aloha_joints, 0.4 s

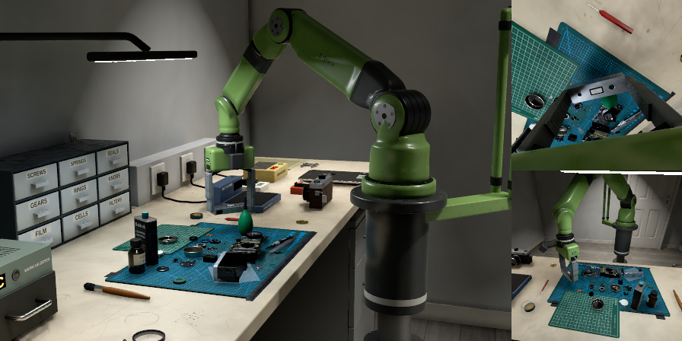R joints -14 56 80 -13 51 -1, 483 119 67, 0 0 -100, 2 -100 0, 94. Camera -933 726 432, 89 -42 -18, -43 -90 -1
[-0.241, 0.983, 1.389, -0.235, 0.894, -0.011, 0.91]

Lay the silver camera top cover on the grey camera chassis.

[-0.349, 0.880, 1.450, -0.250, 0.942, -0.204, 0.85]
